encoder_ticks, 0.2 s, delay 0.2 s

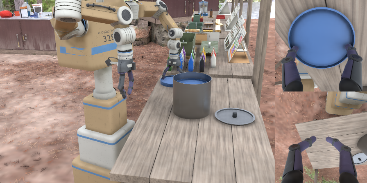R joints 123 45 -122 119 -72 16 65, 344 -315 251, 0 0 -100, -8 100 0, 27, tips 0 -22 146, 0 21 146. L joints 83 86 -128 105 -45 -11 -76, 196 522 26, -1 0 -100, 100 0 -1, 126, tips 0 77 144, 0 -75 146. Torso joints 584. Base. Camera 979 -1339 722, -46 81 -36, 87 48 -3
3450,2563,659,3400,1224,2230,2789,27,0,-22,146,0,21,146,2993,3024,587,3238,1531,1926,1188,126,0,77,144,0,-75,146,584,0,0,2048

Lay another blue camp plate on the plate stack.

3448,2561,658,3396,1225,2230,2787,27,0,-22,146,0,21,146,2940,3004,633,3219,1524,1932,1195,126,0,88,138,0,-88,138,584,0,0,2048
